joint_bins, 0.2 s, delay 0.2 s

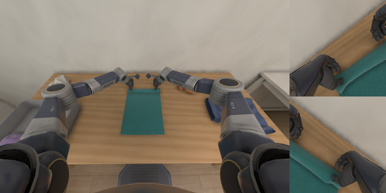R joints 17 79 -103 53 68 -44 47, 676 -89 837, -7 9 -99, 100 5 -7, 26, tips 15 27 124, 21 68 125, 4 67 125, -13 67 122, -28 69 109. L joints 21 76 -98 55 64 -46 43, 673 110 836, -7 -8 -99, -100 6 7, 26, tips 15 -27 125, 21 -67 126, 4 -68 125, -13 -68 121, -28 -69 109. Torso joints 572. Base. Head 0 52. Camera 112 0 1427, 62 0 -79, 0 -100 0

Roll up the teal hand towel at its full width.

123 127 126 117 142 128 116 51 128 129 128 128 127 127 128 128 127 128 128 128 128 126 128 123 126 131 117 137 125 114 59 128 131 129 128 127 128 128 129 128 128 124 128 128 124 128 128 128 128 128 128 128
